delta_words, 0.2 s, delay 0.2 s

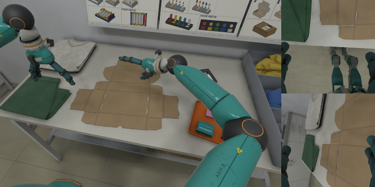R -35 482 573, -69 50 53, 63 77 9, 126, tips 0 -75 146, 12 74 147, -12 74 147. L -340 435 451, 0 100 0, 98 0 -20, 126, tips 0 75 145, 12 -74 147, -12 -74 147. Base. Camera 1477, 0 76 65, 100 1 0

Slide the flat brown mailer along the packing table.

R right 49 down 45 away 8 tipnear 1 ccw 1 tipright 19t500500500i500500500m500500500 L right 0 B500500500
